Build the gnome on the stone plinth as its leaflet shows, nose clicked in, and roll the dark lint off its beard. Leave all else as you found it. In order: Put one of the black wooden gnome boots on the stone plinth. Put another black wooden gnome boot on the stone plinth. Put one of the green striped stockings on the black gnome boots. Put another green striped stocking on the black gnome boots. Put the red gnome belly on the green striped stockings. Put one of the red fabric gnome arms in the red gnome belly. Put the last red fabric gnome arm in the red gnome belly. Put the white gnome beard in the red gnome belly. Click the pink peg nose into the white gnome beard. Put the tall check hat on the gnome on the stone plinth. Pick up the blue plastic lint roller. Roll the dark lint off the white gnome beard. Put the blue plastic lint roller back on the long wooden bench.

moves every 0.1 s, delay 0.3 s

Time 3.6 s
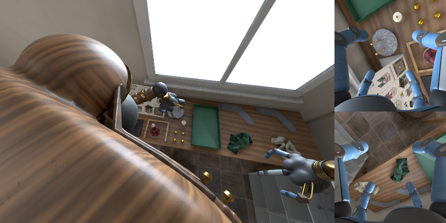C560 R629651249497600498499502600130t500425679i575500679m500575679r425500679e641607150 L511679358530594517519512403130t500575679i574500679m500426679r425500679e392638319 E544560

L504504489497501498500e507508492
L506504487496501498500e506509492
L507505486496500498500e507509493
L507505485496500498500e508510491
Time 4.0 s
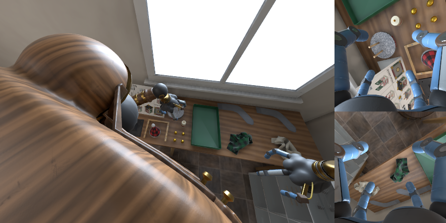C560 R629651249497600498499502600130t500425679i575500679m500575679r425500679e641607150 L513680355532594514519508402130t500575679i574500679m500426679r425500679e393640317 E544560

L508505483495501498500e508511489
L509506482494501498500e509512488
L510506481494500497500e510512487
L510506480494499497500e510513485
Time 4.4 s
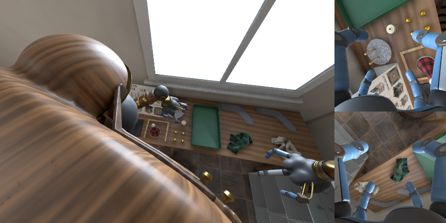C560 R629651249497600498499502600130t500425679i575500679m500575679r425500679e641607150 L516682349535593508519502402130t500575679i574500679m500426679r425500679e396644313 E544560

L510505480494499498500e512513484
L510506480494499498500e513513483
L510506481494499498500e513513482
L510505482494498498500e514513482
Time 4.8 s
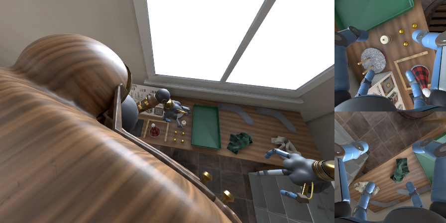C560 R629651249497600498499502600130t500425679i575500679m500575679r425500679e641607150 L521685340538592500519492402130t500575679i574500679m500426679r425500679e399649307 E544560

L510504483495498498500e515513482
L511504484495498498500e516513482
L512503484495497498500e517512483
L513502484495497498500e519512483
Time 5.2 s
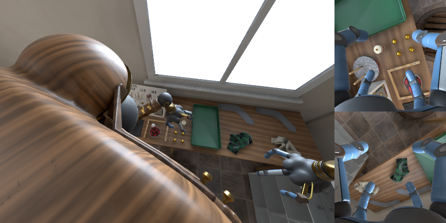C560 R629651249497600498499502600130t500425679i575500679m500575679r425500679e641607150 L526688332541591493521483404130t500575679i574500679m500426679r425500679e405655299 E544560

L514501484495498498500e521512483
L517499485495498498500e523512483
L518497486495498498500e524512484
L519496487495498497500e525511485
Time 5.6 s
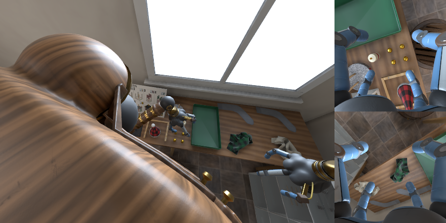C560 R629651249497600498499502600130t500425679i575500679m500575679r425500679e641607151 L531689325544589488524475406130t500575679i574500679m500426679r425500679e411660291 E544560

L521494488495498497500e526511486
L522493490496498497500e528511488
L522491492497498497500e528510489
L523489494497498496500e529509491
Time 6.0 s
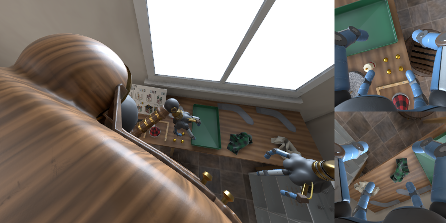C560 R629651249497600498499502600130t500425679i575500679m500575679r425500679e641607151 L540689318548586483526467409130t500575679i574500679m500426679r425500679e421665283 E544560

L524487495497498496500e530508493
L524486497498499497500e532508495
L524485499499499497500e532507498
R498499500 L524484502499498496500e531506500
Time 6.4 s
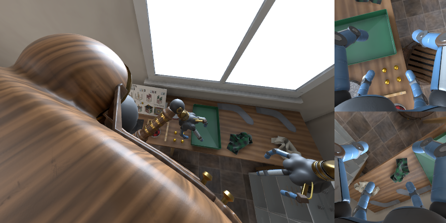C560 R629651249497600498499502600130t500425679i575500679m500575679r425500679e641607151 L552684314553582479527461412130t500575679i574500679m500426679r425500679e436670278 E544560

L524482504499499496500e532505502
L523480506500499496500e532504505
L523479507501499496500e531503508
L523477508501500496500e531502510
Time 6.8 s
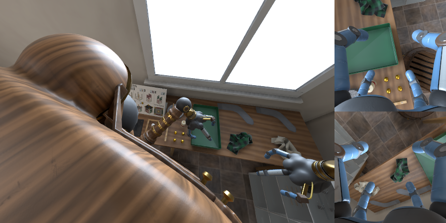C560 R629651249497600498499502600130t500425679i575500679m500575679r425500679e641607151 L562678314557579479527458413130t500575679i574500679m500426679r425500679e446672277 E544560

L523474508502501495500e531500513
L523472506503503494500e530500516
L522469504503506494500e529499519
L521467503503507493500
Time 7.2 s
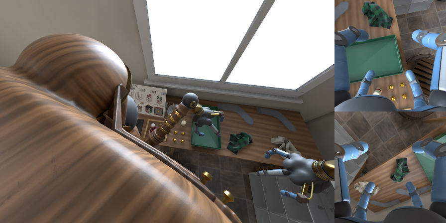C560 R629651249497600498499502600130t500425679i575500679m500575679r425500679e641607151 L573669317561576480525457413130t500575679i574500679m500426679r425500679e460673280 E544560

L519466502504508492500
L517467502505509493500e523496526
L514468503506509494500e521494530
L511470505506509494500e518493532
